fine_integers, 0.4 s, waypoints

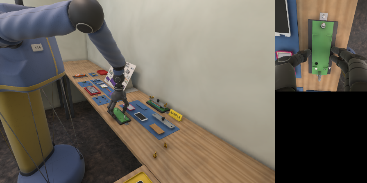R 639 28 834, 0 0 -100, -70 -72 1, 63, tips 0 -44 177, 15 42 178, -15 42 178. Base. Camera 906 -871 1422, -14 90 -41, 98 17 5
63904,2811,83399,29050,-11822,-29,6274,0,-4351,17652,1517,4163,17792,-1517,4182,17791,0,0,0

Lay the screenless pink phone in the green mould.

64059,3326,86438,29053,-11821,-28,6405,0,-4407,17656,1517,4202,17797,-1517,4281,17797,-4,0,1
